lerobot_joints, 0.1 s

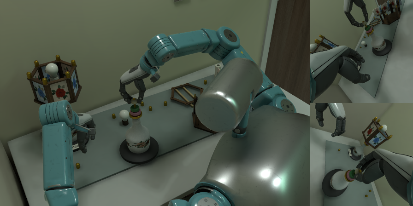R joints 145 17 -85 91 92 -84 57, 565 6 251, -1 -1 -100, 94 35 -2, 16, tips 15 30 124, 24 61 125, 6 61 125. L joints 128 53 -73 93 112 -83 -14, 580 220 212, 0 0 -100, -50 87 0, 42, tips 15 -18 124, 24 -75 126, 6 -75 125. Torso joints 73. Base. Camera -67 679 927, 50 -62 -60, -80 -60 -5
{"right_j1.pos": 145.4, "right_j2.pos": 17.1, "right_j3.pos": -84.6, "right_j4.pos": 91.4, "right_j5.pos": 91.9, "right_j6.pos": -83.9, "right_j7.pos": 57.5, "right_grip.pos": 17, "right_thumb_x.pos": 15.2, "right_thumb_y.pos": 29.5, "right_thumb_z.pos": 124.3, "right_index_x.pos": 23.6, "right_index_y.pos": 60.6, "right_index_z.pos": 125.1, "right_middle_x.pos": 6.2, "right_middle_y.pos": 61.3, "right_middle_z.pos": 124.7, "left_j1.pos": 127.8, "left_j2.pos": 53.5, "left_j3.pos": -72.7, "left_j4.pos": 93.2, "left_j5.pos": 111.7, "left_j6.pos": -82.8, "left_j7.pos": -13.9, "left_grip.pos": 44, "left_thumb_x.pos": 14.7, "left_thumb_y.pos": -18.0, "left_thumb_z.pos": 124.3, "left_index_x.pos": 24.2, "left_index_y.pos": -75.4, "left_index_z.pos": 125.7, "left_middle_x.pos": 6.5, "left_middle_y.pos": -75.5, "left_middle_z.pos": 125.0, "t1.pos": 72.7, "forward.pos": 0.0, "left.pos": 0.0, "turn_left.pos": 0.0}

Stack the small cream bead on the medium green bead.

{"right_j1.pos": 145.1, "right_j2.pos": 17.2, "right_j3.pos": -84.8, "right_j4.pos": 92.0, "right_j5.pos": 91.6, "right_j6.pos": -83.7, "right_j7.pos": 57.9, "right_grip.pos": 1, "right_thumb_x.pos": 16.3, "right_thumb_y.pos": 38.0, "right_thumb_z.pos": 122.1, "right_index_x.pos": 22.7, "right_index_y.pos": 56.0, "right_index_z.pos": 123.6, "right_middle_x.pos": 6.5, "right_middle_y.pos": 56.8, "right_middle_z.pos": 123.1, "left_j1.pos": 127.8, "left_j2.pos": 53.4, "left_j3.pos": -72.7, "left_j4.pos": 93.2, "left_j5.pos": 111.7, "left_j6.pos": -82.8, "left_j7.pos": -13.9, "left_grip.pos": 44, "left_thumb_x.pos": 14.8, "left_thumb_y.pos": -17.8, "left_thumb_z.pos": 124.3, "left_index_x.pos": 24.2, "left_index_y.pos": -75.5, "left_index_z.pos": 125.7, "left_middle_x.pos": 6.4, "left_middle_y.pos": -75.5, "left_middle_z.pos": 125.0, "t1.pos": 72.7, "forward.pos": 0.0, "left.pos": -0.1, "turn_left.pos": 0.0}
